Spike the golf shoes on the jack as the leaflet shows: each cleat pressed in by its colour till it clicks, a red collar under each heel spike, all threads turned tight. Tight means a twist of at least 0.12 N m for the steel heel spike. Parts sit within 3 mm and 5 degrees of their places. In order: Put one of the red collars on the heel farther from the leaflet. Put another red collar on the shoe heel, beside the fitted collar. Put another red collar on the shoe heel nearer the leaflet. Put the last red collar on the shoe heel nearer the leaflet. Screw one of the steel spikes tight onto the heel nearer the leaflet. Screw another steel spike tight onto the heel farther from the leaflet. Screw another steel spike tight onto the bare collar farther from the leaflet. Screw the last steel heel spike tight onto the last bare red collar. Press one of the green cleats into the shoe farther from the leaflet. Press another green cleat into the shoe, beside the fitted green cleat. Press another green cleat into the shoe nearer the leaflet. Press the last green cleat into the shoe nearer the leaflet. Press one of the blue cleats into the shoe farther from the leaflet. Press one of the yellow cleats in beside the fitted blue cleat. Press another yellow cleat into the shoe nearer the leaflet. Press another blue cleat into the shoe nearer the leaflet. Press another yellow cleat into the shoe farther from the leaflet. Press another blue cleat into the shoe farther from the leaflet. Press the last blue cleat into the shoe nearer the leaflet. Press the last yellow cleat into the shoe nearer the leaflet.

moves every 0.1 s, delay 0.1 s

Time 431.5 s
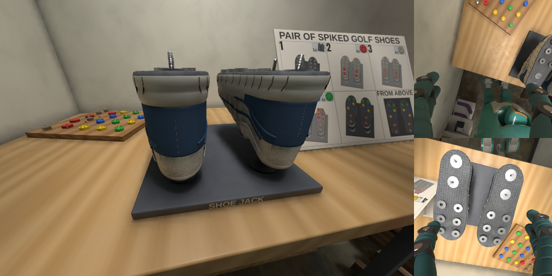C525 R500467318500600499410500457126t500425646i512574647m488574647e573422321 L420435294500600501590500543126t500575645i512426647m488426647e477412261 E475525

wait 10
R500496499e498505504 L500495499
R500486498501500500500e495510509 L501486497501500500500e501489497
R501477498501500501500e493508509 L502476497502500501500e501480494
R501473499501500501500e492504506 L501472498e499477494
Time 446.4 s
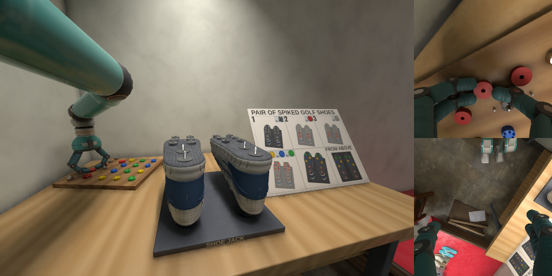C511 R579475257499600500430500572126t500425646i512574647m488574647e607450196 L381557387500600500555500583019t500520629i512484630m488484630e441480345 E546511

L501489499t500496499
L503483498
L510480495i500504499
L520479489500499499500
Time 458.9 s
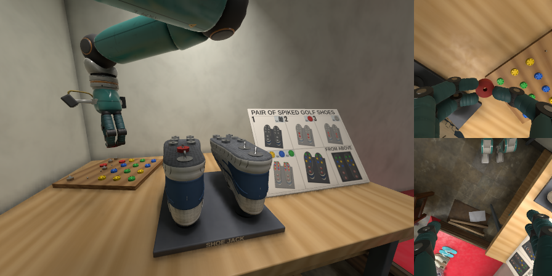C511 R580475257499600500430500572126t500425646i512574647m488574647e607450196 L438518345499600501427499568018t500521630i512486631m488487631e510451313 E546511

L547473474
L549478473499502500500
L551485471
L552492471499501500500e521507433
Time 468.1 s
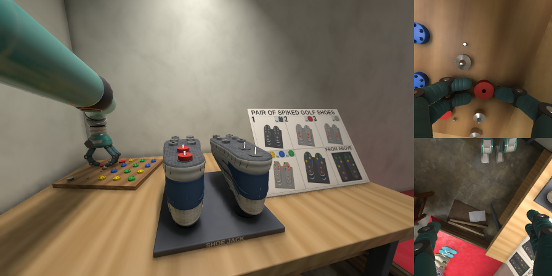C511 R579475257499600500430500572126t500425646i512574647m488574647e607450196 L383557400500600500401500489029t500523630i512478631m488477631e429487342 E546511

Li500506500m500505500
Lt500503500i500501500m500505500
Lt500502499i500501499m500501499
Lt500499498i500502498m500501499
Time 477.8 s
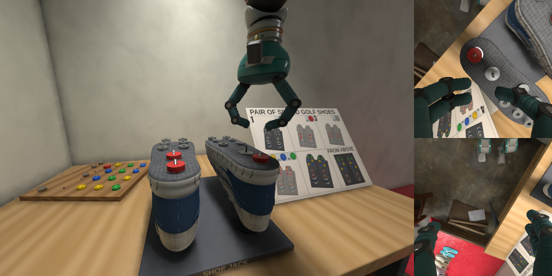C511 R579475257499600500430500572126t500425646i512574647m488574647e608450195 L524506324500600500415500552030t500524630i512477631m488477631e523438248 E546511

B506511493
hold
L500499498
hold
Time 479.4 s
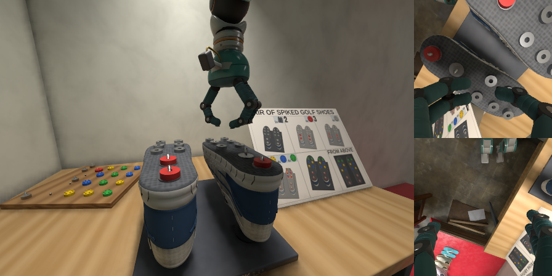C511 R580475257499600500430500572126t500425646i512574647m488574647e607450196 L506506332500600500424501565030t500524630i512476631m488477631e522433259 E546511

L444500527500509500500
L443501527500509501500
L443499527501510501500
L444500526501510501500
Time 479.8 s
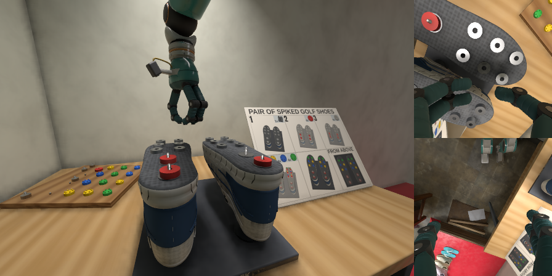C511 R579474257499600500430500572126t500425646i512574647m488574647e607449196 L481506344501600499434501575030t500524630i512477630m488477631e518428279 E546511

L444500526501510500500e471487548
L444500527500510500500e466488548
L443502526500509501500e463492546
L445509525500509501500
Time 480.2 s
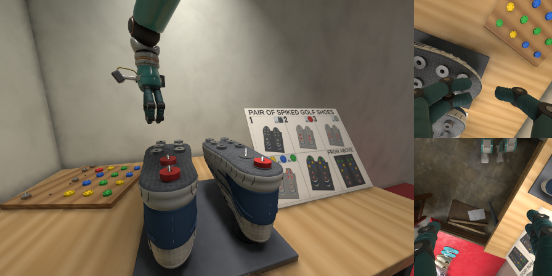C511 R580475257499600500430500572126t500425646i512574647m488574647e607450196 L453507357501600499448501585030t500524630i512477630m488477631e501422306 E546511

L447516525501510500500
L449525524501510500500
L451531523501509501500
L453534522501509501500
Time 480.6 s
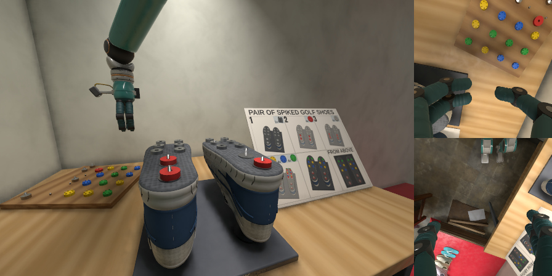C511 R580475257499600500430500572126t500425646i512574647m488574647e607450196 L433515366501600499459501591030t500524630i512477630m488477631e487425320 E546511

L454534522501510500500
L454535522501510500500
L454536522501509500500
L454536522501509500500
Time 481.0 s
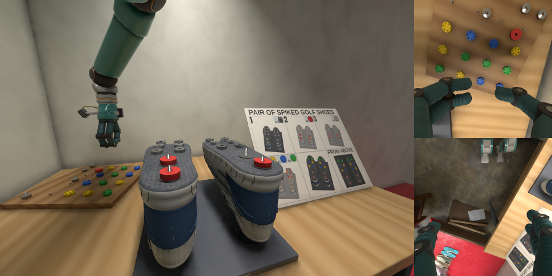C511 R579475257499600500430500572126t500425646i512574647m488574647e607450196 L412531376500600499473501596030t500524630i512477630m488477631e468435335 E546511

L456534521501510500500
L462530518501510500500
L469524515501509500500
L478517511501507500500
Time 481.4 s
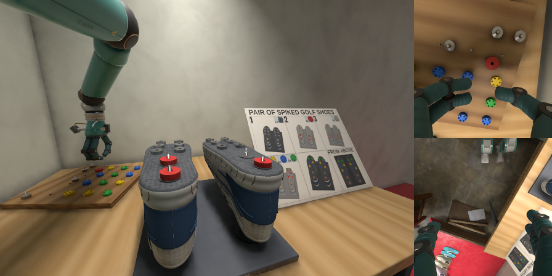C511 R579475257499600500430500572126t500425646i512574647m488574647e607450196 L394545384500600499487501599030t500524630i512477630m488477631e448450343 E546511

L486511507501506501500e489518503
L494506503e498511502
L499502501500501500500e500505501
hold
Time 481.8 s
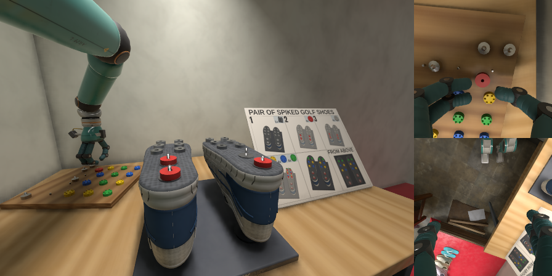C511 R579475257499600500430500572126t500425646i512574647m488574647e607450196 L388549387500600500495500600030t500524630i512477630m488477631e441458344 E546511

hold
L501509499e503508501
L501518498e503518503
L501519499e503518502
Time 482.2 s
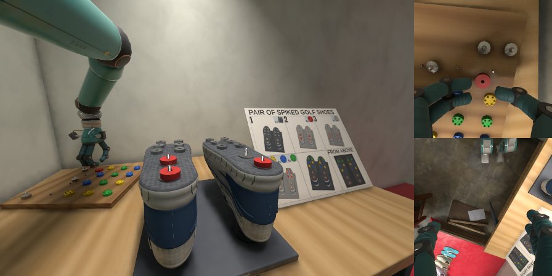C511 R579475257499600500430500572126t500425646i512574647m488574647e607450196 L388551386500600500495500600030t500524630i512477630m488477631e442460345 E546511

L500514500e502516502
L500509500e502512501
L500506500e502509501
L500503500e501505500
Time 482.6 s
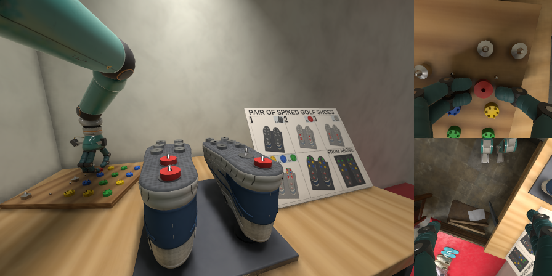C511 R579475257499600500430500572126t500425646i512574647m488574647e607450196 L389557386500600500495500600030t500524630i512477630m488477631e443468345 E546511

hold
hold
hold
Lt500496500i500504500m500504500
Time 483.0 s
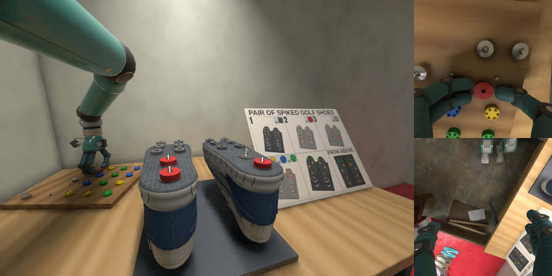C511 R580475257499600500430500572126t500425646i512574647m488574647e607450196 L388558386500600500495500600030t500524630i512477630m488477631e443468345 E546511

Lt500495500i500505500m500505500
Lm500505500
Lt500497500i500505500m500505500
Lt500497500i500505500m500505500
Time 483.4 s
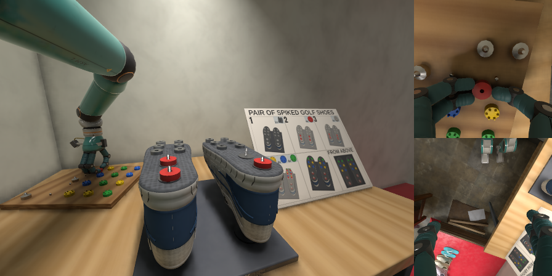C511 R579475257499600500430500572126t500425646i512574647m488574647e607450196 L388558386500600500495500600021t500520630i512482630m488482631e443468345 E546511

Lt500502500i500500501m500505500
Lt500500499i500500499m500501499
Lt500497497i500502498m500502498
L500500500t500496498m500500499
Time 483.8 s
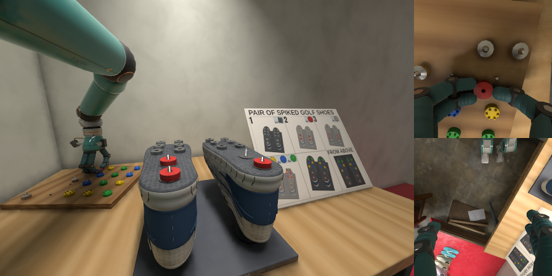C511 R579475257499600500430500572126t500425646i512574647m488574647e607450196 L388557386500600500495500600020t500521630i512483630m488484631e443468345 E546511

L500496500t500497499i500502500m500501499
L501491500m500502499e505499501
L502485499500497500500e509498501
L505481498500494500500i500503499m500503499e512492500
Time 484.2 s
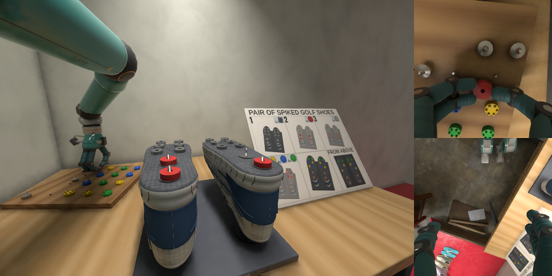C511 R580475257499600500430500572126t500425646i512574647m488574647e607450196 L389555386500600500494500600019t500520629i512483631m488484631e444468345 E546511

L514476493500492500500t500497499e520482499
L524474488500491500500
L534470483500490500500m500503499
L542465479499490500500i500504498
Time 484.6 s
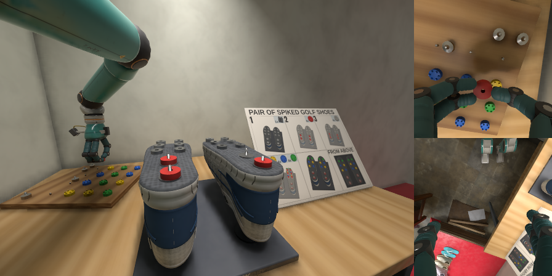C511 R579475257499600500430500572126t500425646i512574647m488574647e607450196 L396544382500600501481499598019t500520629i512484631m488484631e454460345 E546511

L545463477499490500500t500496499
L545463477499489500500m500504498
L546464477499489500500
L546464477499490500500
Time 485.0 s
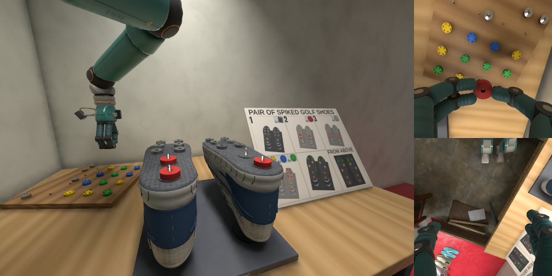C511 R580475257499600500430500572126t500425646i512574647m488574647e607450196 L416528372500600501466499594018t500519629i512484631m488484631e475447338 E546511

L545464477499490500500
L546464476499490500500
L548469475499490500500
L550475474499490499500
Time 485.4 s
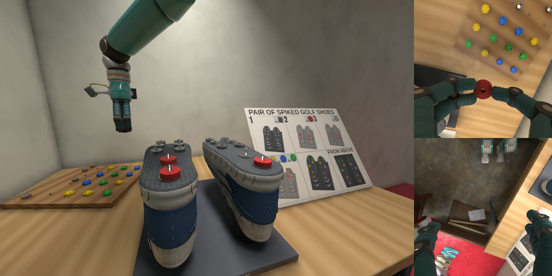C511 R580475257499600500430500572126t500425646i512574647m488574647e607450196 L436512362499600501452499588018t500519629i512484631m488484631e495437323 E546511

L553484473499489499500
L555492472499489500500
L556497472499490500500e534507448
L556499472499490500500e529508446
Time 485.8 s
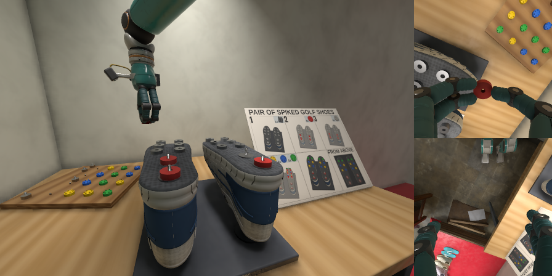C511 R580475257499600500430500572126t500425646i512574647m488574647e607450196 L459506350499600501438499579018t500519629i512484631m488484631e512436302 E546511

L556500471499490499500e525512445
L555501471499490499500e519510445
L555500472499490500500e513509445
L555500472499489500500e510515447
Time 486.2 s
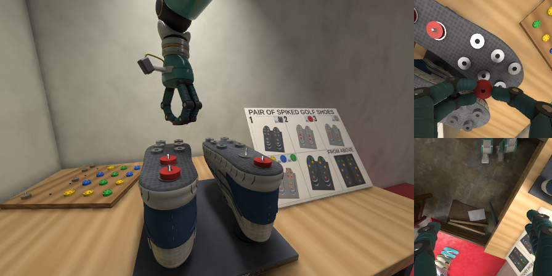C511 R580475257499600500430500572126t500425646i512574647m488574647e607450196 L484506338500600500427499568018t500519629i512484631m488484631e523440277 E546511

L554499472500489499500e506517450
L552501473500490499500e499504455
L546502477500490499500e492485463
L538503481500490499500e488475476
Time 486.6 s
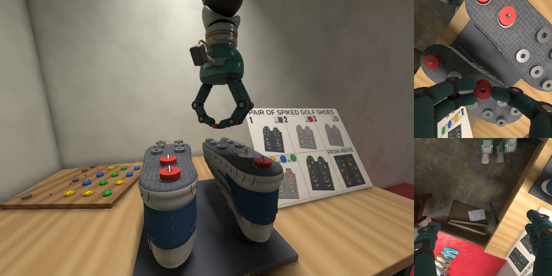C511 R580475257499600500430500572126t500425646i512574647m488574647e607450196 L507506326499600501417499556018t500519629i512484631m488484631e526446255 E546511

L526506487499491500500e492483486
L516507492499493500500e495489495
L508508496499496499500
hold
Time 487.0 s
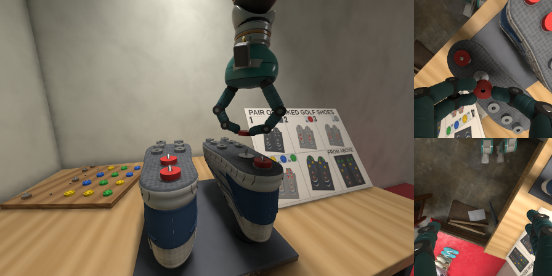C511 R580475257499600500430500572126t500425646i512574647m488574647e607450196 L518509321499600500411499546018t500519629i512484631m488484631e522438247 E546511

hold
hold
L500507501
L501513501e502504503
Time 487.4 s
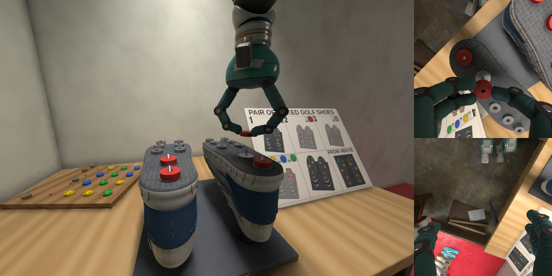C511 R579475257499600500430500572126t500425646i512574647m488574647e607450196 L518509321500600500411501545018t500519629i512484631m488484631e522438247 E546511

L501513500e501502502
L500509500e501502501
L499507500e501502500
L500506500e501502500
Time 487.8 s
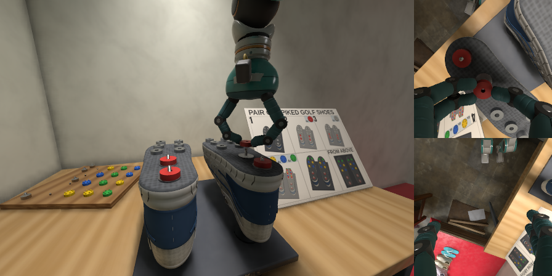C511 R580475257499600500430500572126t500425646i512574647m488574647e607450196 L518514321500600500411501545018t500519629i512484631m488484631e523439248 E546511

L501504500e500500501
L500505499
L500502500
hold
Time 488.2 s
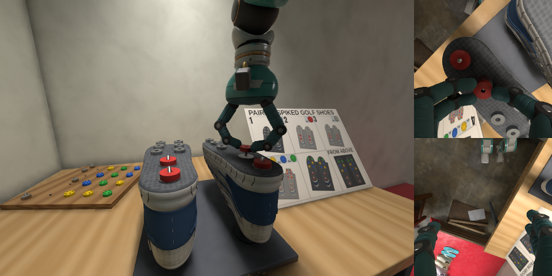C511 R579475257499600500430500572126t500425646i512574647m488574647e607450196 L518516320500600500411500545018t500519629i512484631m488484631e523440248 E546511

hold
hold
L500503500
L500506500
L500507500
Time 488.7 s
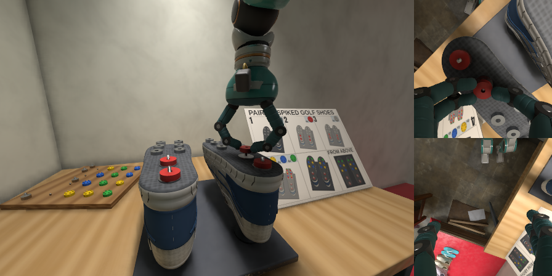C511 R579475257499600500430500572126t500425646i512574647m488574647e607450196 L518517321500600500411501545018t500519629i512484631m488484631e523441248 E546511

L500505500
hold
hold
hold
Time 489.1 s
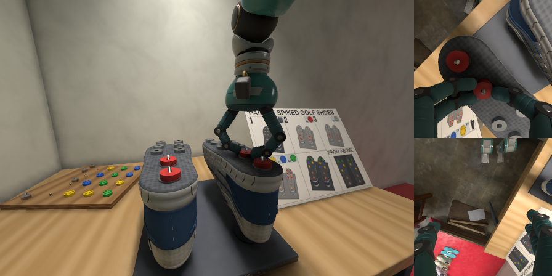C511 R579475257499600500430500572126t500425646i512574647m488574647e607450196 L518519321500600500411500545018t500519629i512484631m488484631e524442248 E546511

Lt500498500i500502499m500502500
Lt500500501i500501500m500501500
Lt500502500i500498500m500498500
hold
Lt500502499i500498500m500498500
hold
Lm500499500
Lt500499500i500499500m500498500
L500498500
L500494500
L499488500e497492500
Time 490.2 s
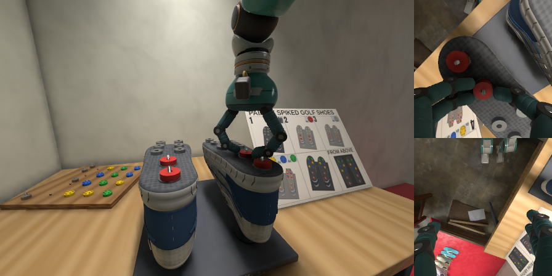C511 R579475257499600500430500572126t500425646i512574647m488574647e607450196 L518519321500600500411500545023t500522629i512481631m488481631e524442248 E546511

L499483501e496488497
L494478503e496487501
L485476508e495486507
L471480516e495481518
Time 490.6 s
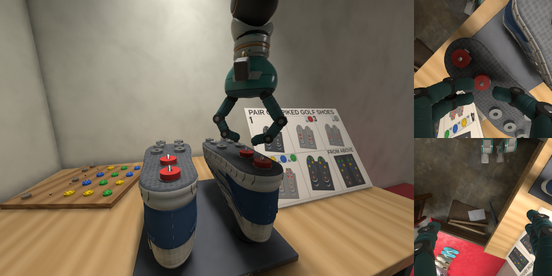C511 R579475257499600500430500572126t500425646i512574647m488574647e607450196 L516510322500600500411501545023t500521629i512481631m488480631e521435249 E546511

L456489524e495479530
L446495529e499489539
L443499530e499496546
L444500530e493492550
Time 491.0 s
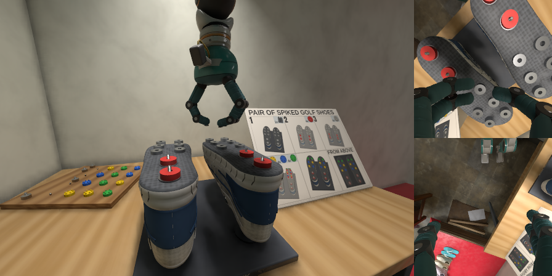C511 R579475257499600500430500572126t500425646i512574647m488574647e607450196 L500506330501600499411501545023t500521629i512481631m488480631e520430261 E546511

L444500529e486488552
L443499530e480486553
L443500530e476489553
L444501530e472493552
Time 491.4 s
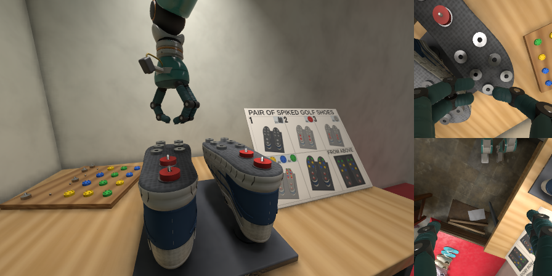C511 R580475257499600500430500572126t500425646i512574647m488574647e607450196 L471505345501600499411501545023t500521629i512481631m488480631e511424290 E546511

L444500530501501501500
L444504529
L445511528
L447519528e460508545
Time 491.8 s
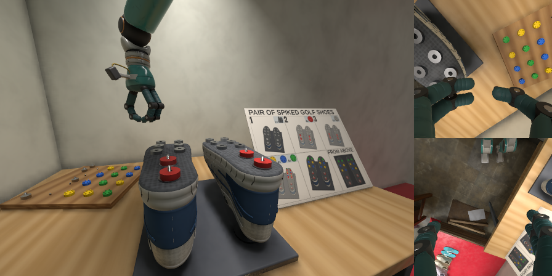C511 R579475257499600500430500572126t500425646i512574647m488574647e607450196 L450506356500600499411500546023t500521629i512481631m488480631e500423307 E546511

L449525528
L451529527
L451531526
L451531526
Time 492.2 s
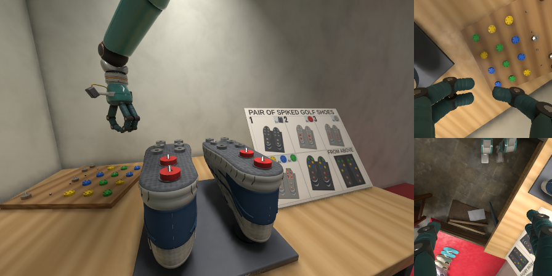C511 R579475257499600500430500572126t500425646i512574647m488574647e607450196 L427517368500600499411500546023t500521629i512481631m488480631e482429327 E546511

L451532526
L452532526
L452532526
L453532526
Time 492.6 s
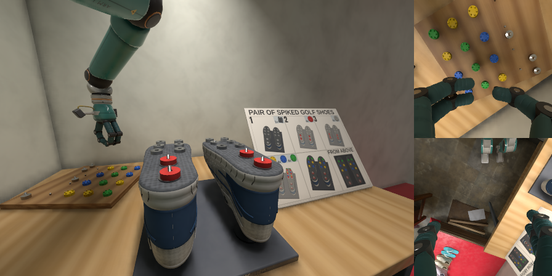C511 R579475257499600500430500572126t500425646i512574647m488574647e607450196 L405530380500600499411500546023t500521629i512481631m488480631e461443340 E546511

L453532526501500499500
L456530524
L462525520501500500500e456546498
L473519515e466542496
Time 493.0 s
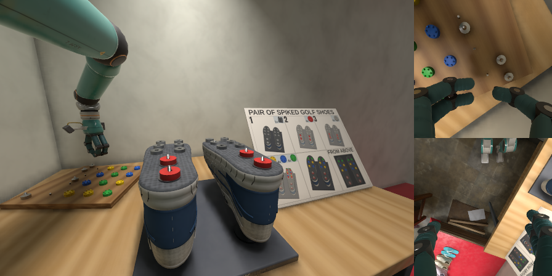C511 R579475257499600500430500572126t500425646i512574647m488574647e607450196 L381545391500600499411500546023t500521629i512481631m488480631e432467344 E546511

L483514511e473533494
L490509506e482520495
hold
L500502501
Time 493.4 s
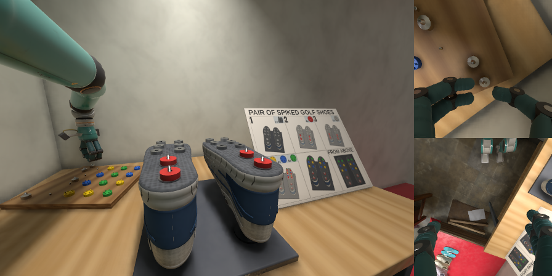C511 R579475257499600500430500572126t500425646i512574647m488574647e607450196 L374549395500600500411500546023t500521629i512481631m488480631e424476342 E546511

hold
hold
L501508501
L501516502e496517498
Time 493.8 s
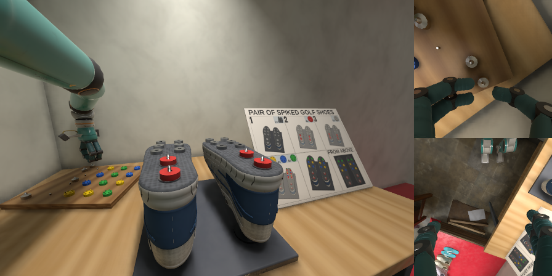C511 R580475257499600500430500572126t500425646i512574647m488574647e607450196 L374550396500600500411500546023t500521629i512481631m488480631e424476342 E546511

L501517502e496519498
L500514500e497514498
L500510500e496509498
L500506500e498507499
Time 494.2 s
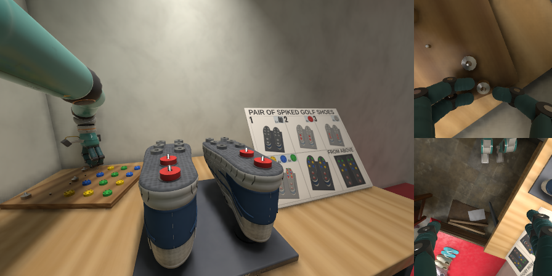C511 R579475257499600500430500572126t500425646i512574647m488574647e607450196 L374556396500600500411500546023t500521629i512481631m488480631e423483341 E546511

L500503500
hold
hold
Lt500495500i500504500m500504500
